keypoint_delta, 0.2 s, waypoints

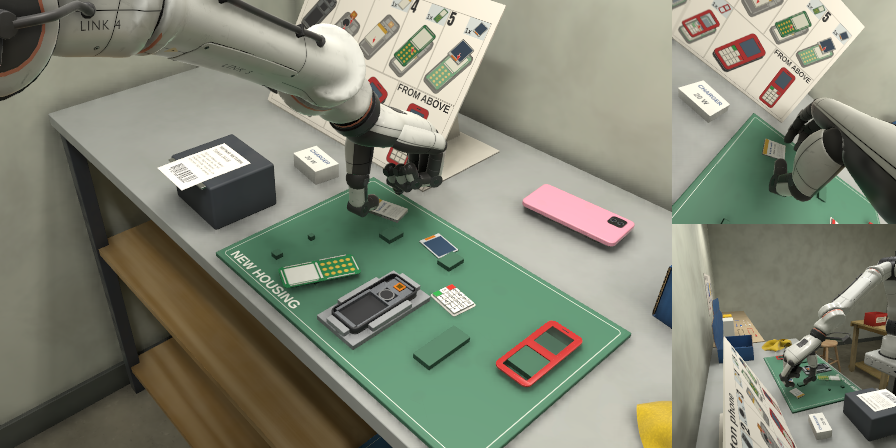R 71 566 816, 3 100 1, 73 -3 68, 19, tips 24 38 155, 24 95 157, 9 62 106, -14 57 94, -31 56 84. Camera 602, 0 60 80, 100 1 0

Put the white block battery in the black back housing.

R503513514507501502488501506t500499500i500500500m500500500r500500500l500500500
